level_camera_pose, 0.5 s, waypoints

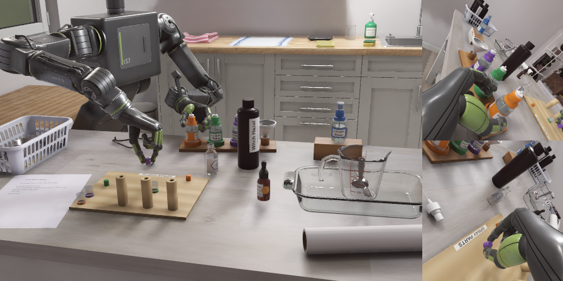R -172 445 1177, 3 99 -14, 97 0 23, 2, tips 15 34 124, 16 58 125, 6 44 69, -10 41 61, -21 40 55. L -65 447 1462, -17 25 -95, -98 0 18, 50, tips 15 -14 124, 23 -80 125, 6 -79 125, -10 -40 66, -21 -39 59. Base. Camera 512, -1 32 95, 100 3 0
R457611544503599486597500523002t500500500i500500500m500500500r500500500l500500500 L484612616483525405402500518050t500500500i500500500m500500500r500500500l500500500 B500500500

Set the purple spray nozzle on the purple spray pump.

R479605565503599486597500523000t501504499i500497499 L496611623473540413409520537050i500499500
